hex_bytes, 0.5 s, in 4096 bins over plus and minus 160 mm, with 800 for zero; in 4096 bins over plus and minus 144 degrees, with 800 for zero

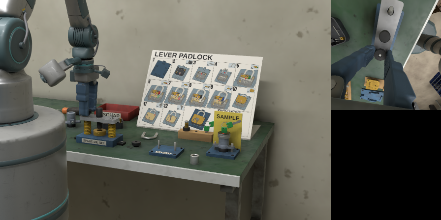R -258 417 1603, -1 100 1, -39 0 -92, 28. Base. Camera 518, 0 25 97, 100 -1 0

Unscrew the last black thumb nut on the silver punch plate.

8A479F7FD7FC800484BCD800800800
